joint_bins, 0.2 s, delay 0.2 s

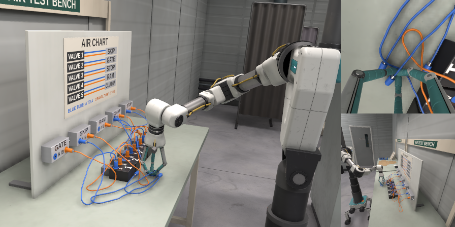R joints 53 47 -82 113 50 -91 82, 506 -245 14, 9 -21 -97, 96 -25 14, 1, tips 0 -9 200, 0 1 199, -9 6 200. Torso joints 486. Base. Camera 183 948 607, 21 -94 -26, -97 -23 7

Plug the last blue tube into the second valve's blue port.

128 128 128 128 128 128 128 0 128 129 128 128 128 128 130 126 128 128 128 128 128
